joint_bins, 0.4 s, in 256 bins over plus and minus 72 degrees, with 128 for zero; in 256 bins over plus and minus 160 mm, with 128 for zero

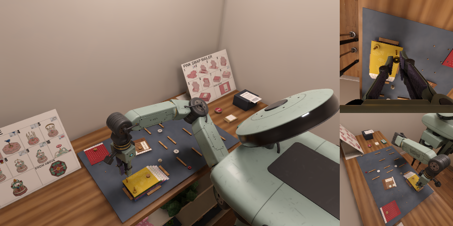R joints 22 117 -69 104 -59 101 -11, 557 264 934, 0 0 -100, 98 21 0, 15. Torso joints 501. Base. Camera -26 522 1685, 62 -51 -60, -64 -77 1

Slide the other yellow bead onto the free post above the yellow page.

127 126 125 130 126 125 129 24 128 128 128 128
